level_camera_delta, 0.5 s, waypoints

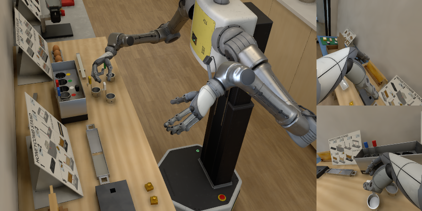R -214 1118 1501, 23 64 -73, -95 0 -31, 31, tips 15 27 134, 26 74 136, 7 74 136, -11 44 71. L 86 772 873, -82 56 13, 12 -5 99, 104, tips 9 10 133, 25 -112 135, 6 -113 135, -11 -113 131. Base. Camera 1267, 4 65 76, 100 -6 0

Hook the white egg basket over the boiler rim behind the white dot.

R502526501500500500485t501507500i500490499m500490499r500500500 L501500500500500500500 B500500500
